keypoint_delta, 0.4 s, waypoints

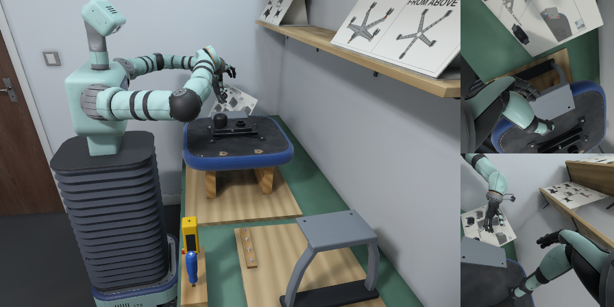R -12 314 1176, 20 92 35, 45 -40 80, 81, tips 13 -10 103, 20 89 104, 5 90 105. L -26 447 1424, 54 22 -81, 10 -98 -20, 52, tips 12 -7 104, 18 -72 105, 3 -71 105. Base. Camera 767, 0 48 88, 100 0 0

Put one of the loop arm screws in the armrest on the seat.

R500500497t500500500i500500500m500500500 L500501497500492501500501500t500500500i500500500m500500500 B503516466
